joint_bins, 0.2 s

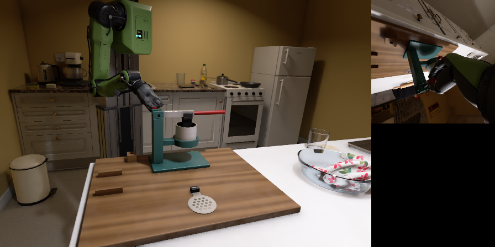R joints -15 2 126 -47 -127, 485 -215 203, 88 -47 -2, 31 61 -73, 12, tips 15 32 124, 24 59 126, 6 60 125, -10 43 56. Torso joints 883. Base. Camera 1072 -691 383, -64 71 -29, 73 68 4

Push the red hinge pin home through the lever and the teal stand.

130 130 126 128 130 0 128 128 128 128 128 128 128 128 128 128 128 128 128 128 128 128
